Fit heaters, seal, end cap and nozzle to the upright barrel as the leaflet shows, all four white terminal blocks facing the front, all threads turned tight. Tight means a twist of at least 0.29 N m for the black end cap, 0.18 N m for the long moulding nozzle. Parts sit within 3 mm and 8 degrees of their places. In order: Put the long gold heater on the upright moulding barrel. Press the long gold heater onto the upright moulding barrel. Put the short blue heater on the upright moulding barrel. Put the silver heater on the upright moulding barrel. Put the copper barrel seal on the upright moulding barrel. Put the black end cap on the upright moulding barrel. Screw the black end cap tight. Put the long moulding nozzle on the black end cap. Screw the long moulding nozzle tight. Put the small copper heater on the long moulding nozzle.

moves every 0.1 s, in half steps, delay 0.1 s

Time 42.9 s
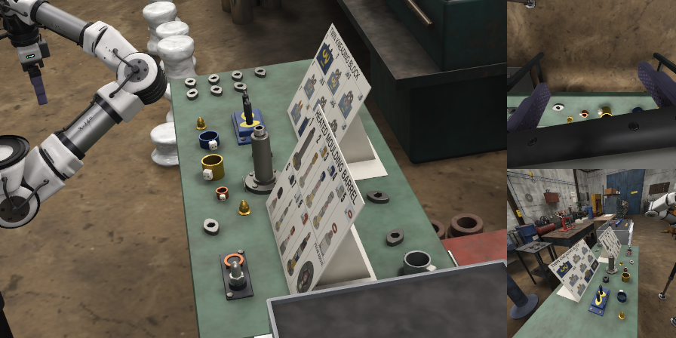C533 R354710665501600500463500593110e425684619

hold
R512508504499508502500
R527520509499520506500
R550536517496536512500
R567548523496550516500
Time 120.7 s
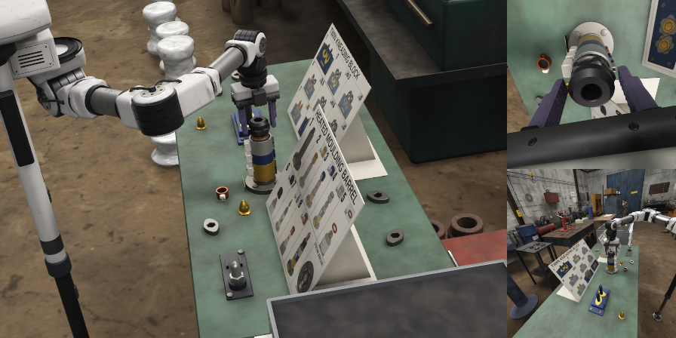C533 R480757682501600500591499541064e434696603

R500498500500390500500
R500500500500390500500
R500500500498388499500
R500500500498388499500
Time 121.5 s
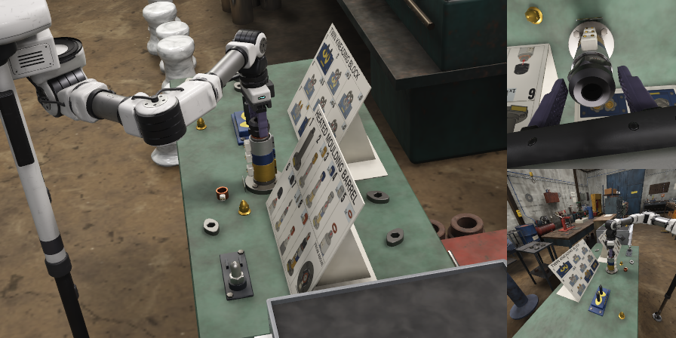C533 R480757682501600500467500594064e434701603

R500500500500500500460
R500500500500500500460
R500500500500500500460
hold
hold
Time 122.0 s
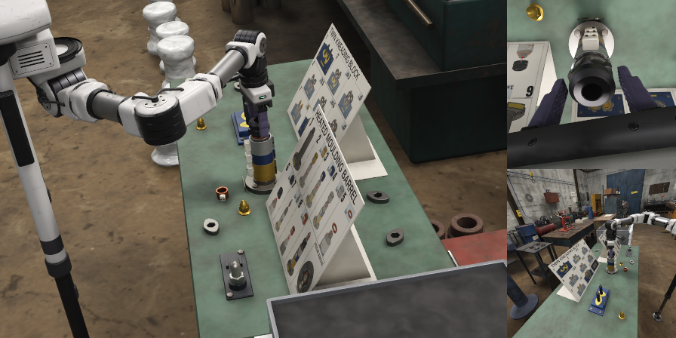C533 R480757682501600500465500594060e434701603

R500500500500500500460
R501500498500500500490
R501500498500500500490
R501500498500508500490
R501500498500546500500
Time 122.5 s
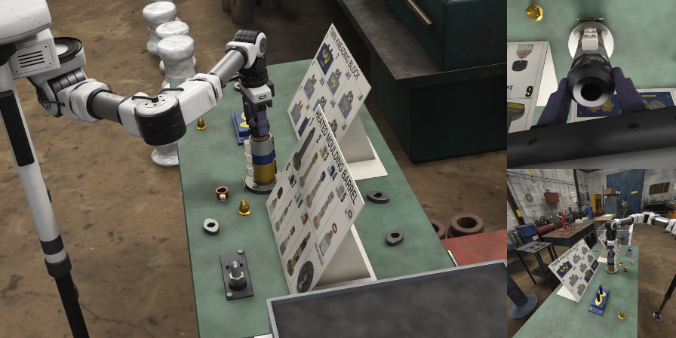C533 R480757682501600500466500594050e434701603

R500500500500586500500
R500500500500608500500e497496496
R500500500500612500500
R500500500502610501500
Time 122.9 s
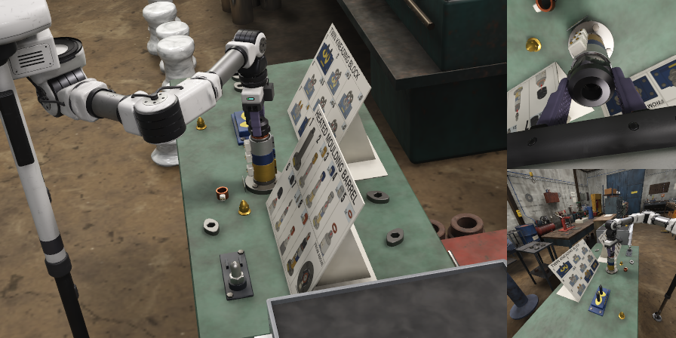C533 R480757682501600500526500597050e434700603

R500500500502610501500
R500500500502612501500
R500500500502612501500
R500500500502610501500
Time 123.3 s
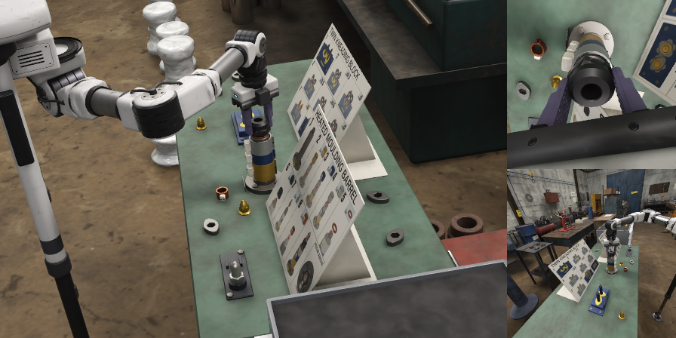C533 R480757682501600499587500549050e434697603

R500500500502610501500e499492502
R502500501502612501500
R502500501502612501500
R502500501502610501500
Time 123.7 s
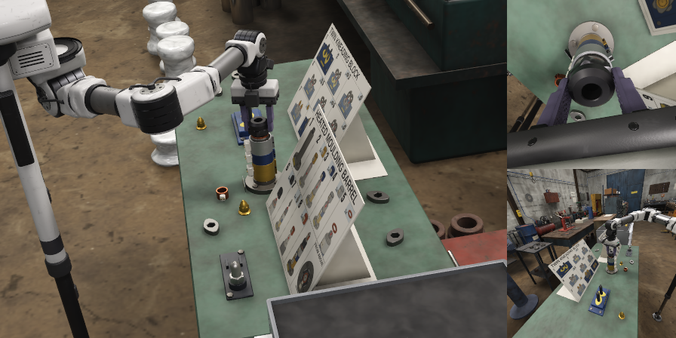C533 R480757682501600499596499471050e433694604

R502500501502610501500
R502500501502612501500
R502500501502612501500e497488501
R502500501502610501500
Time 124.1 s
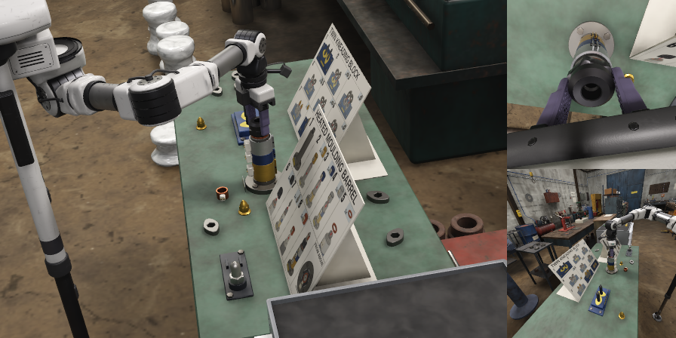C533 R480757682501600499545499411050e433690604

R502500501502610501500
R502500501503612499500
R502500501503612499500
R502500501503610499500e496484503
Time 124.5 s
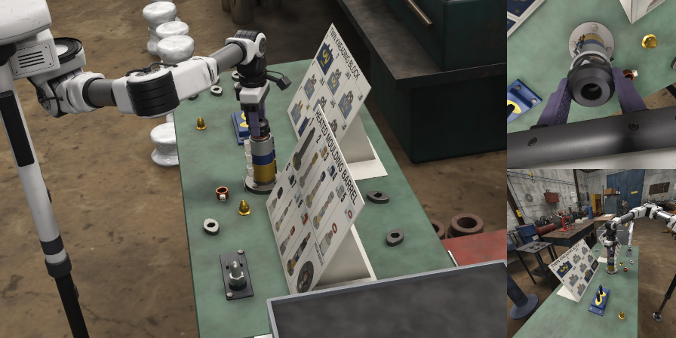C533 R480757682501600499467499406050e433686605

R502500501503610499500
R502500501503612499500
R502500501503612499500
R502500501503610499500
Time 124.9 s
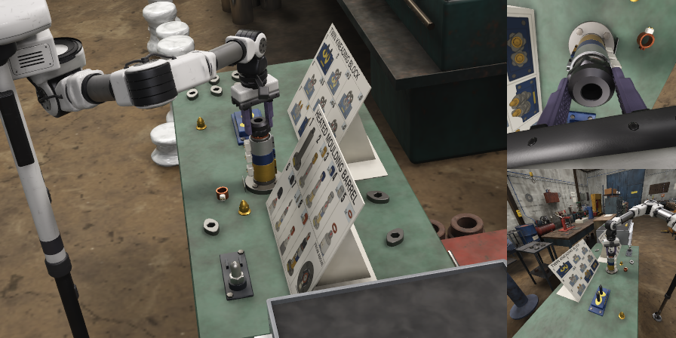C533 R480757682500600499409500459050e432682607

R502500501503602499500e494480504
R502500501503566499500
R502500501501526498500
hold
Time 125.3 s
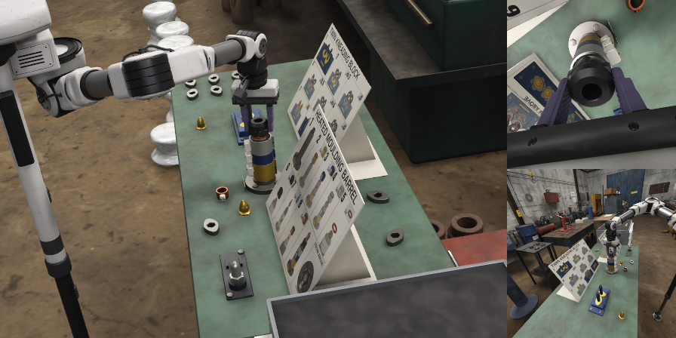C533 R480758682500600500401500516050e431677608

hold
R502500501501500498514
hold
hold
hold
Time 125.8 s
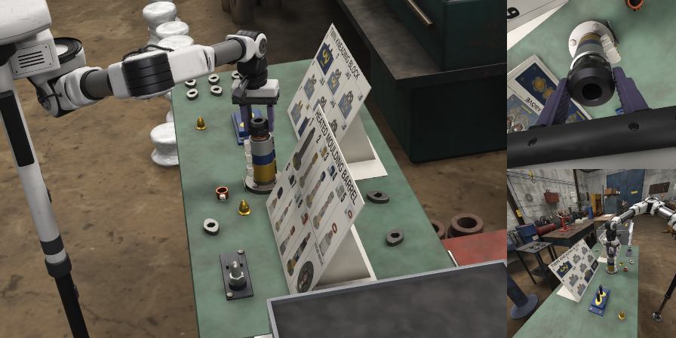C533 R480757682501600500402501517059e431677608

R498500499500492500500
R498500499500454500500
R500500500500414500500
R500500500500394500500
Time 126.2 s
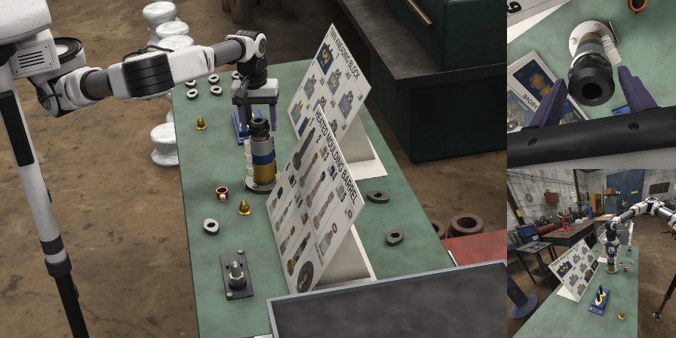C533 R480757682501600500400501495064e431679607

R500500500498390499500
R501500498498388499500
R500500500500388500500
R500500500500390500500
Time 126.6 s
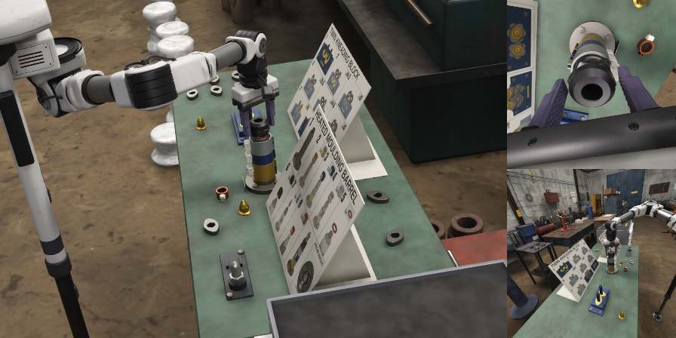C533 R480757682501600500427500432064e432683606

R500500500501390498500
R500500500501390498500
R500500500498390499500
R500502500498388499500
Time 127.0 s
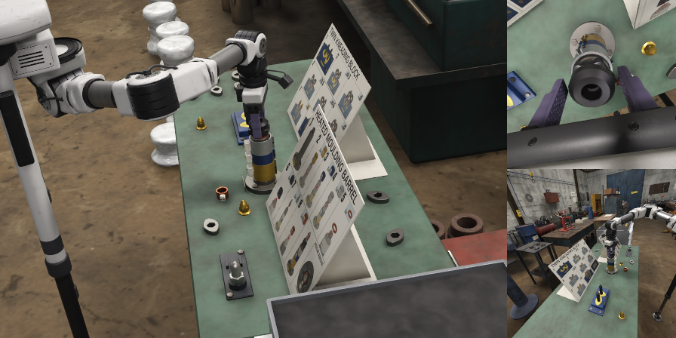C533 R480757682501600500508500400064e433689604

R500500500500388500500
R500500500500390500500
R500500500500390500500
R500500500500390500500
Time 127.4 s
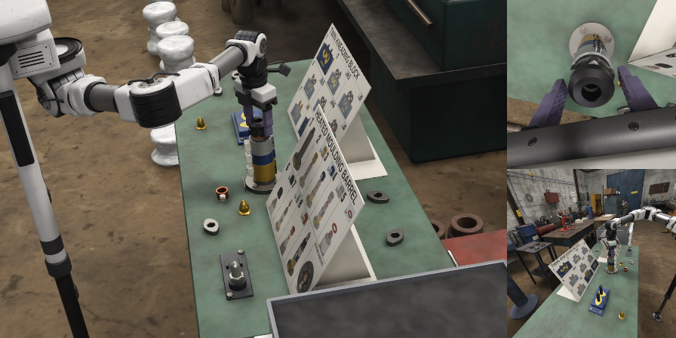C533 R480757682501600500571500429064e433692604

R500500500501390498500
R500500500499388497500
R500500500498388499500
R500500500500390500500
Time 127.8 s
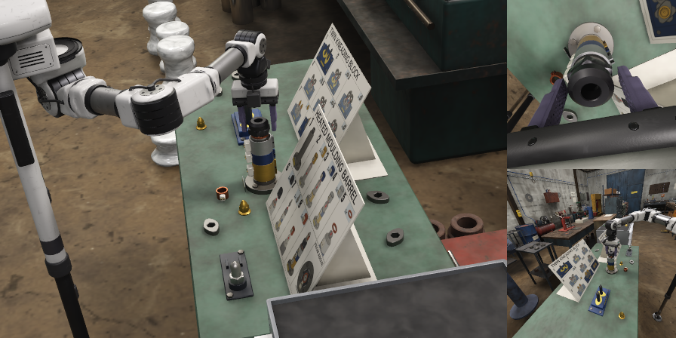C533 R480757682501600500600499502064e433695603

R500500500500390500500
R500500500498390499500
R500500500498388499500
R500500500500388500500
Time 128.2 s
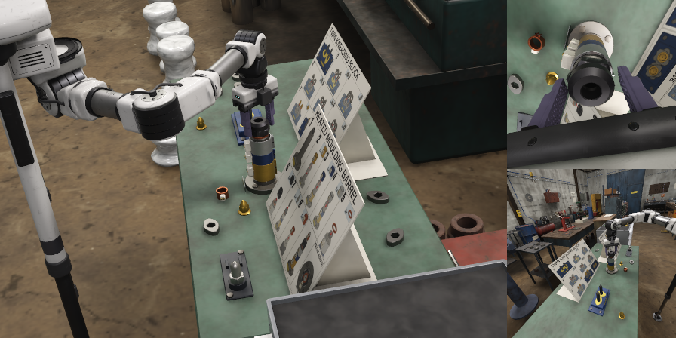C533 R480757682501600500560500580064e434699603

R500500500500390500500
R500500500500390500500
R500502500498396499500
R500500500498434499500
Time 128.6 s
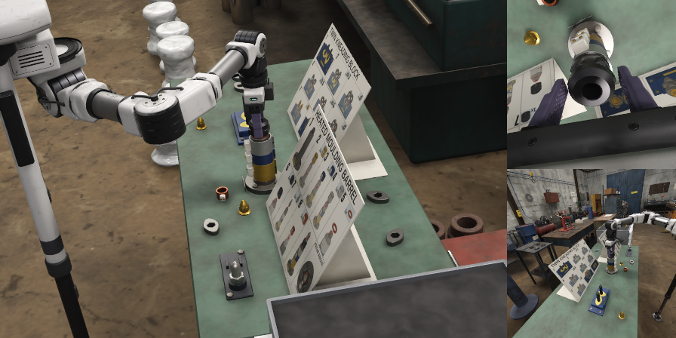C533 R480757682501600500494500600064e434700603

R500500500500476500500
hold
R501500498500500500460
R500500500500500500460
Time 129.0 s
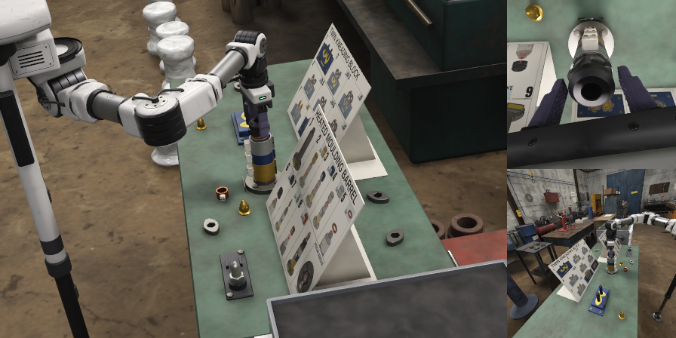C533 R480758682501600500465500594064e434701603

R500500500500500500460
hold
R500500500500500500460
R501500498500500500460
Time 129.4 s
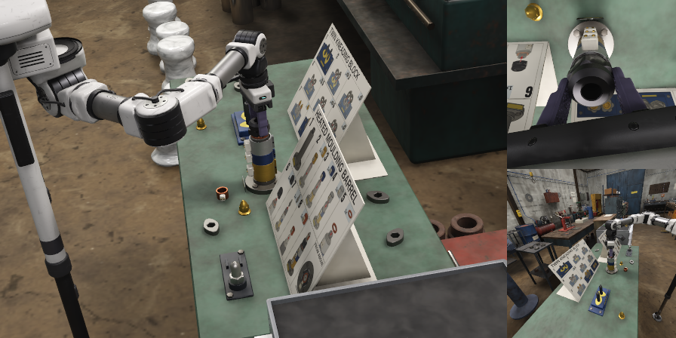C533 R480758682501600500465500594050e434701603

R501500498500508500490
R500500500500546500490
R500500500500586500490
R500500500500606500500e497494496
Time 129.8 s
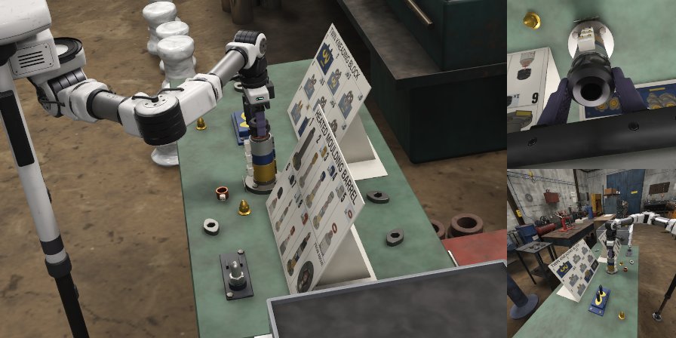C533 R480758682501600500486500599050e434701603

R500500500500610500500
R500500500502610501500
R500500500502610501500
R500500500502612501500
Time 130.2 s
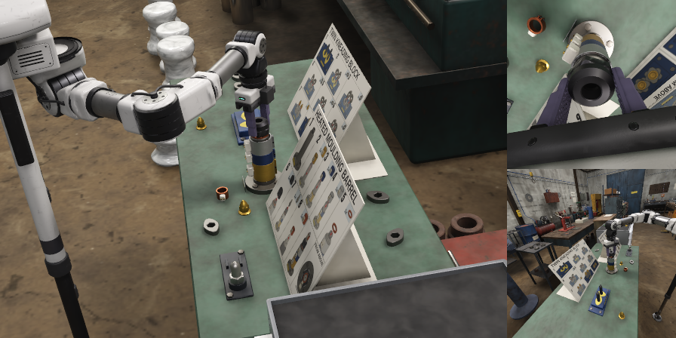C533 R480758682501600499561500579050e434699603

R500500500502612501500
R500500500502612501500
R500500500502610501500e496492498
R502500501502610501500
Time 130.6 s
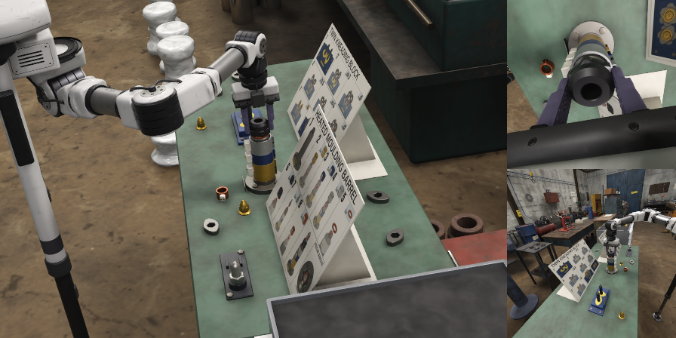C533 R480758682501600499599499510050e434696603

R502500501502610501500
R502500501502612501500
R502500501500612500500e499488502
R502500501502612501500
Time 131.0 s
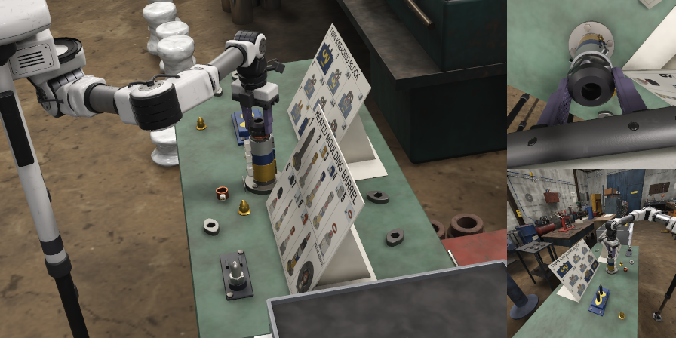C533 R480758682501600500577499436050e433693604

R502500501502610501500
R502500501502610501500
R502500501502612501500
R502500501502612501500
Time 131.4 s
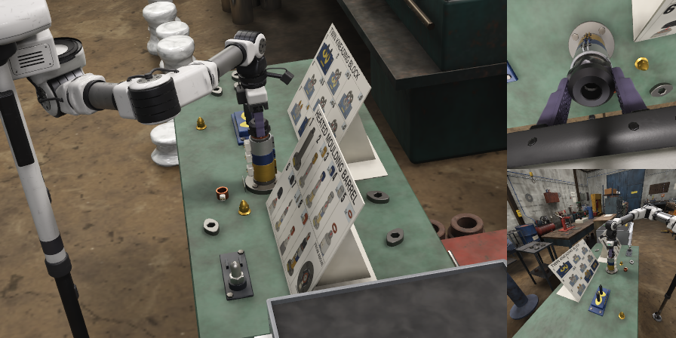C533 R480758682501600499496499400050e433688605

R502500501502610501500e498486504
R502500501502610501500
R502500501503612499500
R502500501503612499500
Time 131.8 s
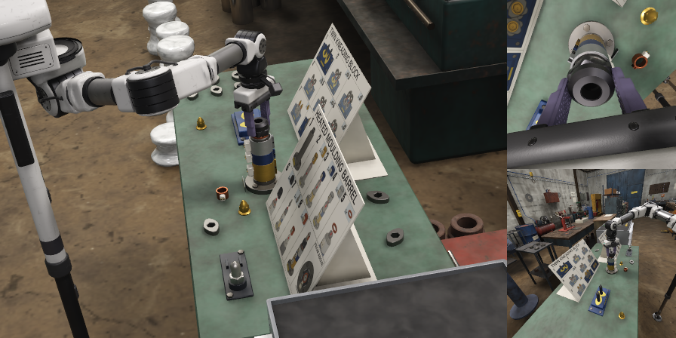C533 R480758682500600499433500426050e432685606

R502500501503610499500
R502500501503610499500e495480504
R502500501503604499500
R502500501501566498500
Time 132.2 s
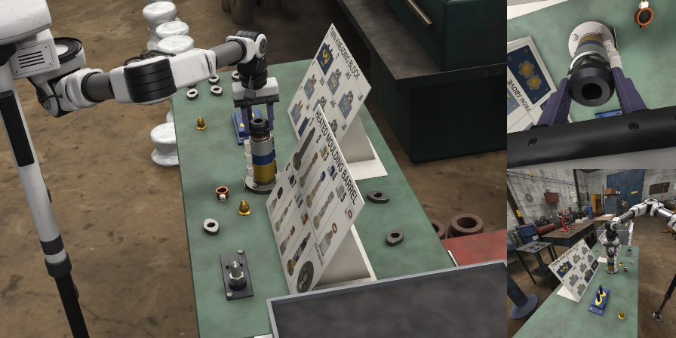C533 R480758682500600499400500506050e432679608

R500500500501526498500
hold
hold
R500500500501500498514
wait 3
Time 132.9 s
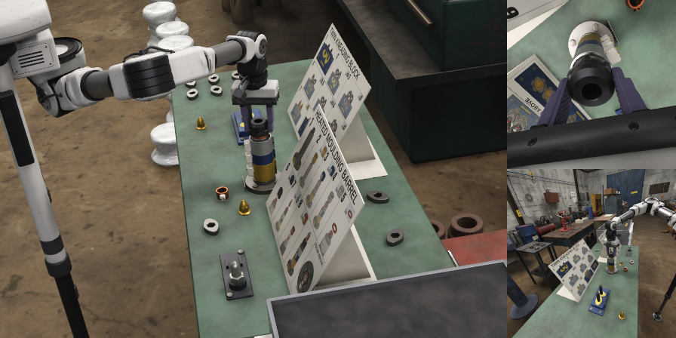C533 R480758682500600500401500517050e431678608

hold
hold
R502500501500492500500
R502500501500458500500
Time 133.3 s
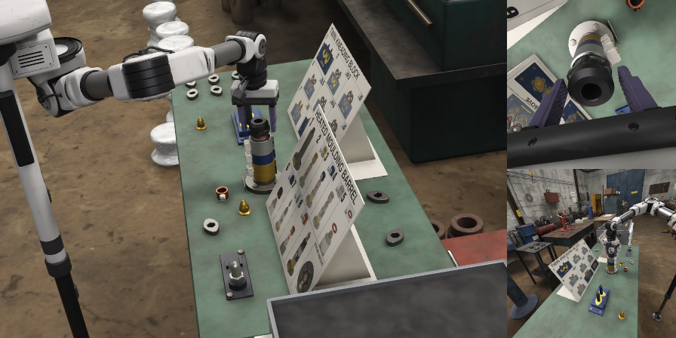C533 R480758682501600500401501517064e431678608

R500500500500420500500
R499500497500400500500
R500500500500394500500
R500500500498394499500
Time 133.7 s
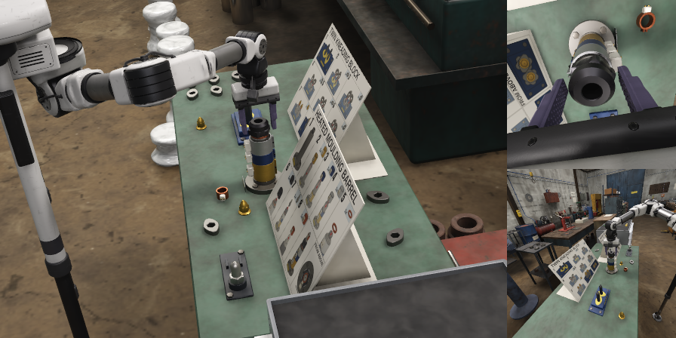C533 R480758682500600500405500469064e432681606

R500500500499396497500
R500500500501396498500
R500500500500396500500
R500500500498396499500
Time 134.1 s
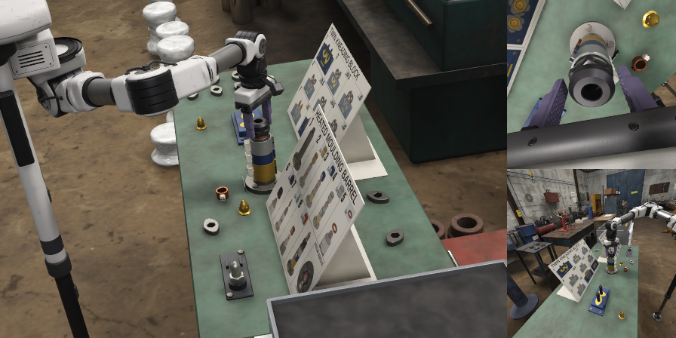C533 R480758682501600500452501412064e432686605

R500500500498394499500
R500500500500394500500
R500500500500396500500
R500500500500396500500
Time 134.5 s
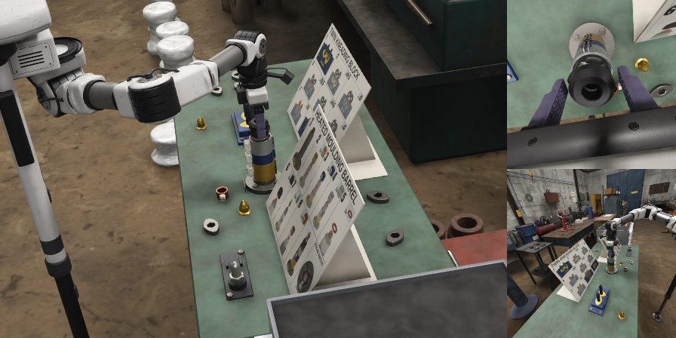C533 R480758682501600500536500407064e433691604

R500500500500396500500
R501500498498396499500
R500500500499396497500
R500500500500394500500
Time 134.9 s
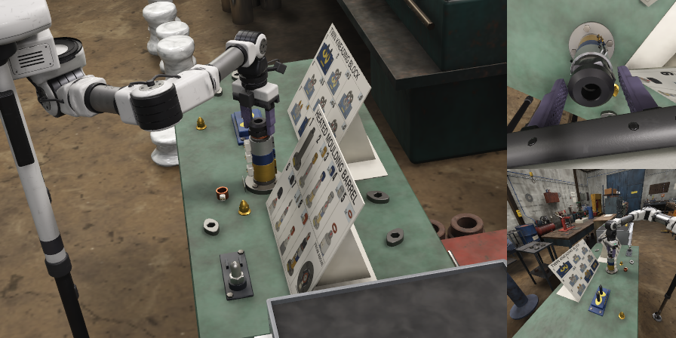C533 R480758682501600500585499448064e433693604

R500500500500394500500
R500500500500396500500
R500500500500396500500
R500500500498396499500
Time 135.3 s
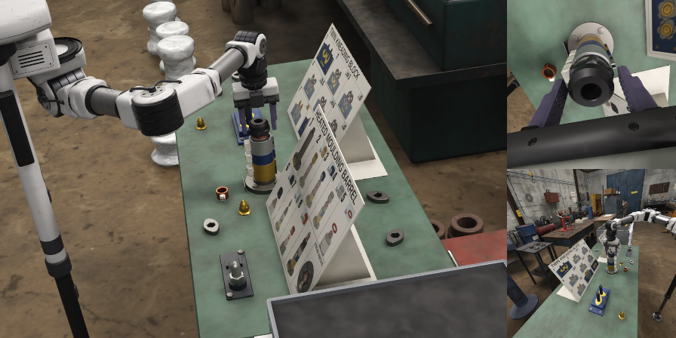C533 R480758682501600500598499522064e433696603

R500500500498402499500
R500500500500438500500
R500500500500476500500
hold
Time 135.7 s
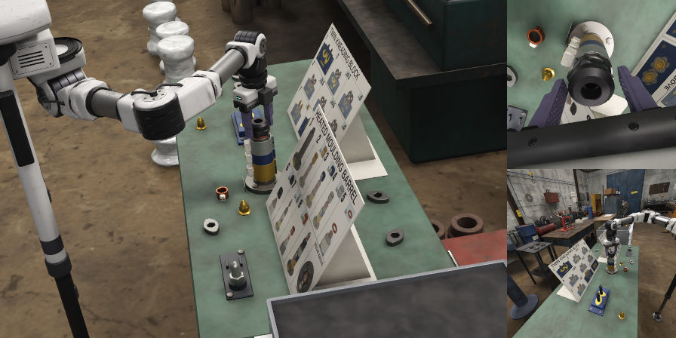C533 R480758682501600500565500576064e434698603

R500500500500500500460
R500500500500500500460
R500500500500500500460
R500500500500500500460
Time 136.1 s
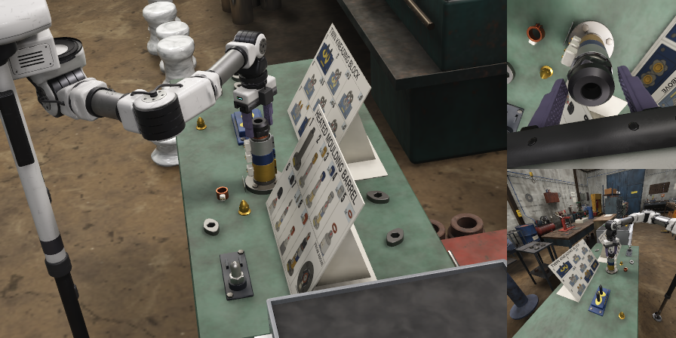C533 R480758682501600500564500577058e434698603

R500500500500502500490
R500500500500502500490
R500500500500508500490
R500500500502542501500
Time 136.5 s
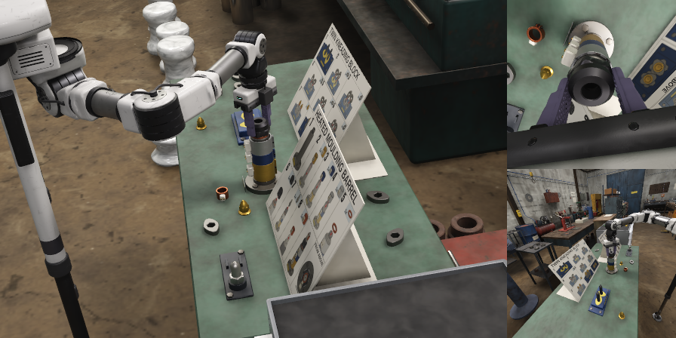C533 R480758682501600500564500577050e434698603

R500500500502582501500e498496499
R500500500502604501500
R500500500502608501500
R500500500500608500500e498492499
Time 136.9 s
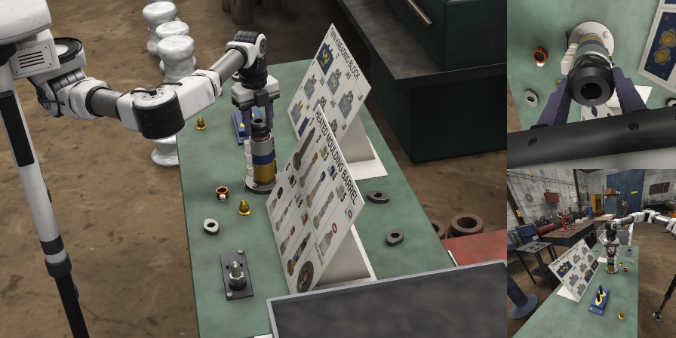C533 R480758682501600500593500537050e434697603

R502500501500606500500
R502500501500606500500
R502500501500608500500
R502500501502608501500
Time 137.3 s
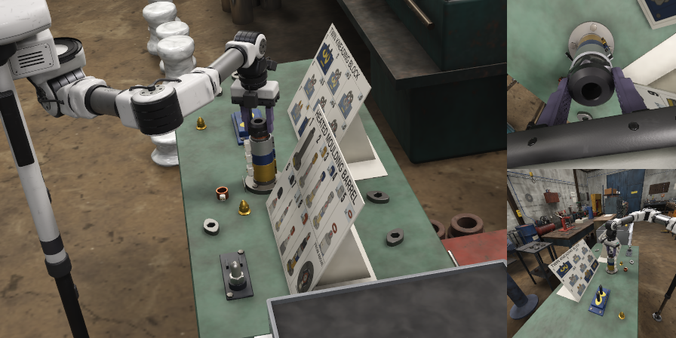C533 R480758682501600500592499462050e433695604

R502500501502608501500
R502500501502608501500
R502500501502608501500e497486501
R502500501502608501500
